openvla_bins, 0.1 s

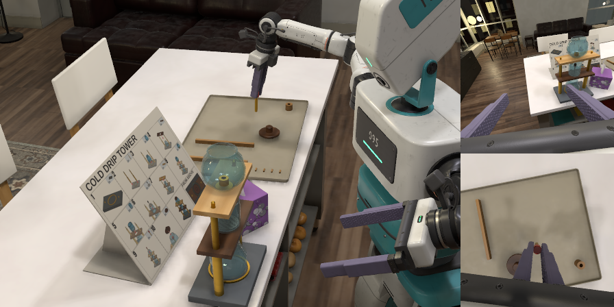R 89 -209 2146, -15 79 59, 54 -44 72, 16. L 190 158 1093, -82 22 53, 37 -50 78, 128. Base. Camera 1055, -4 -86 -52

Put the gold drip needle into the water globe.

116 133 114 128 114 122 0 128 128 128 128 128 128 255 128 128 128
